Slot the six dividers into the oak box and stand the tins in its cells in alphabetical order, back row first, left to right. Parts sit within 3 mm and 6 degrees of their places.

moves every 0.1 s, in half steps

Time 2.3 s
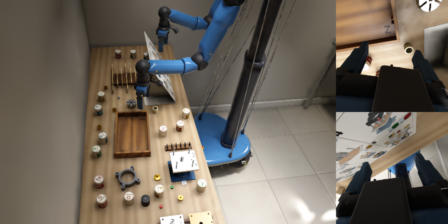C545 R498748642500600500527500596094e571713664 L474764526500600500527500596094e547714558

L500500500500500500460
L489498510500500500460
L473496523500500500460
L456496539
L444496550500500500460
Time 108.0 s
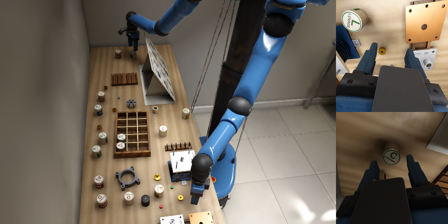C545 R445776679500600500560500420059e496702620 L537772394500600500485500401059e581703460

R497524501
R497532501
R500536500
R500530500
R500522500502500501500
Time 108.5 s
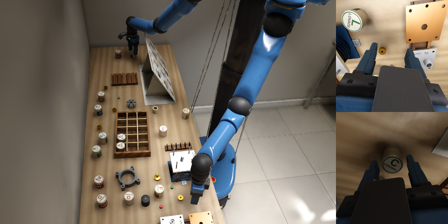C545 R445785680500600500560500420059e494699623 L537772394500600500485500401059e581703460

hold
hold
R500500500
R500500500500500500474
hold
hold
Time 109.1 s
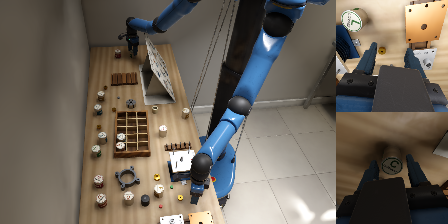C545 R445786679500600500560500420059e494699623 L537772394500600500485500401059e581703460

hold
hold
hold
hold
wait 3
R500478500
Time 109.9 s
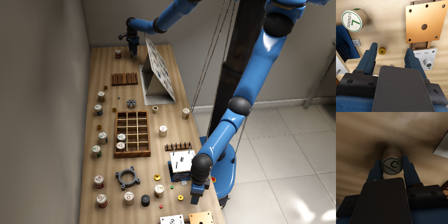C545 R445786679500600500560500420042e494699623 L537772394500600500485500401059e581703460

R500452500
R502430501
R502416497500498500500
R502414482498490499500
R500422462498480499500
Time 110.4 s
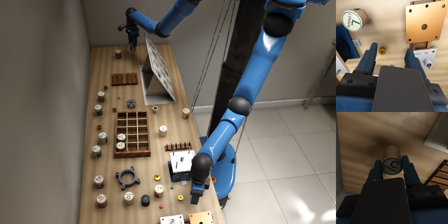C545 R445767678499600501563501422042e498704618 L537772394500600500485500401059e581703460

R500444433498466499500
R501472406498452499500
R501488394500446500500
R501496394500446500500
R501500394498446499500
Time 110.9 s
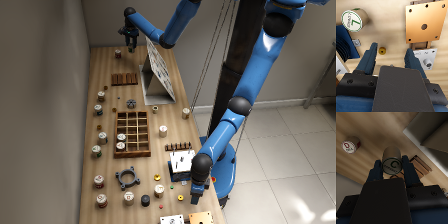C545 R445758654499600501590501456042e505713602 L537772394500600500485500401059e581703460

R502502392498444499500
R502502392498442499500
R502502390498442499500
R502502390498444499500
R502502390498444499500
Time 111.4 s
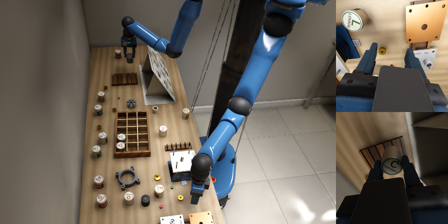C545 R445758623500600500600500508042e515718587 L537772394500600500485500401059e581703460

R501502391500442500500
R502502392500442500500
R507502393497444501500
R509502392497444501500
R515502391498444499500
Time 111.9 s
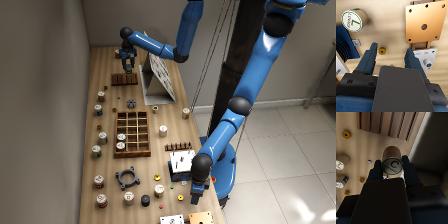C545 R446759596499600500584500554042e523720580 L537772394500600500485500401059e581703460

R519502391498444499500
R518502393498444499500
R517502392498444499500
R517500392498444499500
R517500392497444501500
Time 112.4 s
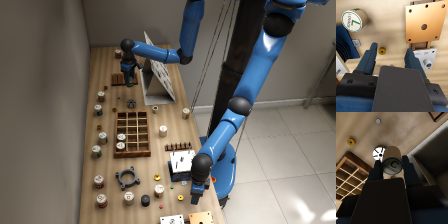C545 R452759563500600501539500592042e528720578 L537772394500600500485500401059e581703460

R517502392497444501500
R517502392498444499500
R511500390498444499500
R503502391498442499500
R493508391500444500500
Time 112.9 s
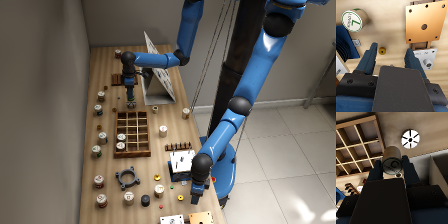C545 R455759534500600500485500599042e522719573 L537772394500600500485500401059e581703460

R484514390500446500500
R475520394497446501500
R470524398497446501500
R472524399498448499500
R476520404498452499500
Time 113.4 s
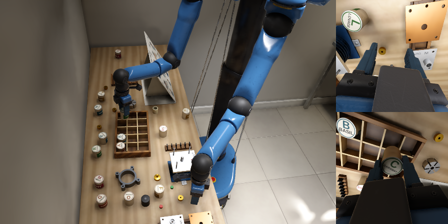C545 R449765505501600500438500579042e508714557 L537772394500600500485500401059e581703460

R483512423499460502500
R491506444499470502500
R498502470
R501498491497496501500
hold
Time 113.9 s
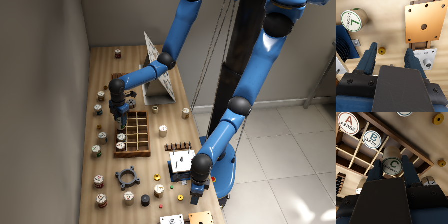C545 R447767492500600500422500563042e503710549 L537773394500600500485500401059e581703460

R499500502500500500500
hold
hold
R499520502
R501542503500502500500
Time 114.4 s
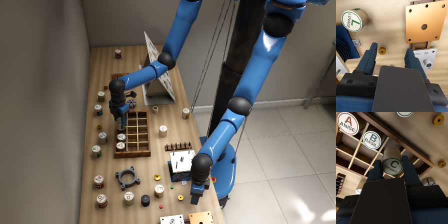C545 R446769492500600500422500563042e503710549 L537772394500600500485500401059e581703460

R501554503
R500560500
R500552500
R501536498
R501516498
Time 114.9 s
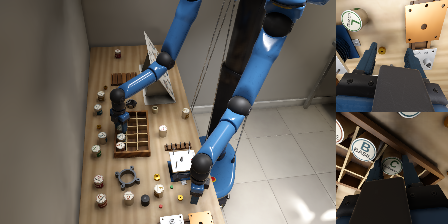C545 R446783492500600500423500564042e502709548 L537772394500600500485500401059e581703460

R502502501
hold
hold
R500500500501500498517 L489498484
L477500466
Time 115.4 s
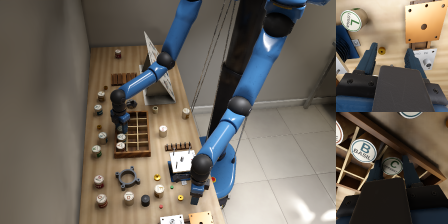C545 R447784492500600500423501564042e502709548 L536772392500600500485500401059e580701458

L475500461
L478500467
L487498480
R501496503
R501476503
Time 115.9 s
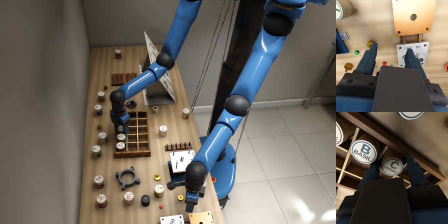C545 R446784492501600500423501564059e502709548 L531773385500600500485500401059e574692449

R496456502
R470452509
R444458521
R427472525
R425488525
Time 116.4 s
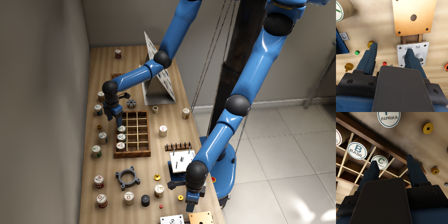C545 R436773496501600500423501564059e496707548 L532772385500600500485500401059e574692450

R437496521
R456498517
R477498509
hold
R502498501
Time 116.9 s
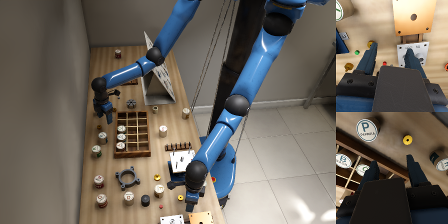C545 R425773500501600500423501564059e489702546 L531772385500600500485500401059e574692450

hold
hold
hold
B499498496
B497493485
